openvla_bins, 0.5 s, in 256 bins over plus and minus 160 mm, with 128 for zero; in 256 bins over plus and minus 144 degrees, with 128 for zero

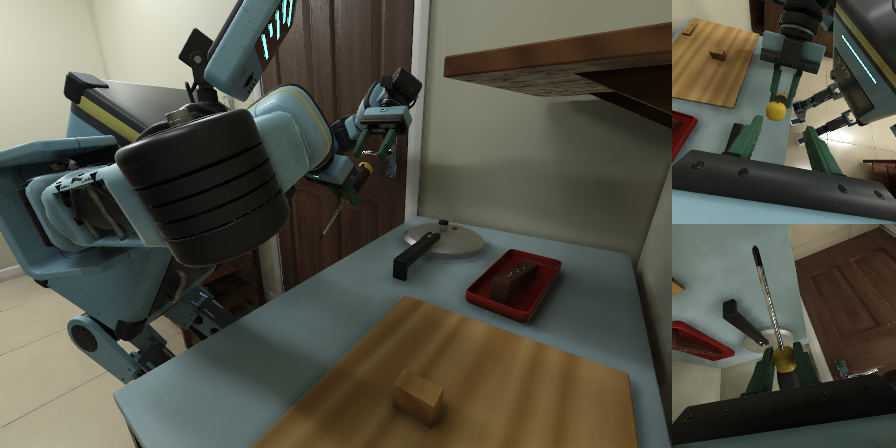R 26 -57 658, 47 51 72, -71 -26 65, 26. L 78 -167 700, -44 86 -27, -76 -19 62, 58. Base. Camera 349, -3 -94 -33

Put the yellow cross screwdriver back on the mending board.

118 154 74 134 143 151 1 128 127 128 128 128 128 134 128 128 128
